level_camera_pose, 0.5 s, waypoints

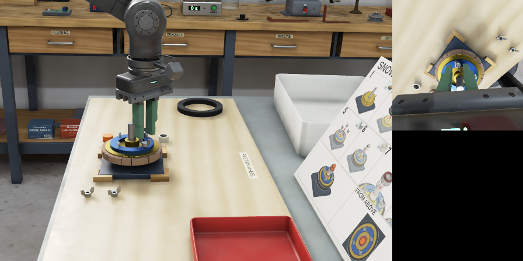R -90 395 986, 0 100 0, -67 0 -74, 20. Base. Camera 500, 1 37 93, 100 -4 0
R478599496500600500433500426020 B500500500

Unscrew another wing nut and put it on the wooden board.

R478604496500600500430500429020
